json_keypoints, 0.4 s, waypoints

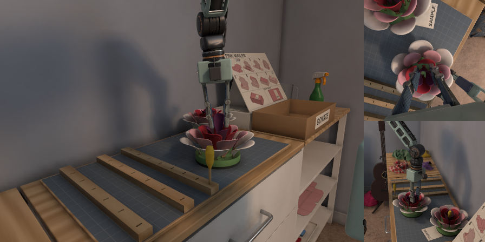R 494 -207 928, -5 -7 -100, -78 -62 8, 32. Base. Camera 75 369 1108, 69 -68 -25, -71 -70 -3
{"arm": {"points": [500.1, -198.8, 1047.8, 514.0, -190.8, 926.1, 473.9, -223.1, 930.4]}, "base": [0.0, 0.0, 0.000]}

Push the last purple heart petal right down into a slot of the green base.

{"arm": {"points": [507.6, -201.0, 1037.7, 515.9, -186.9, 916.0, 477.7, -221.3, 920.4]}, "base": [0.4, 0.2, 0.000]}
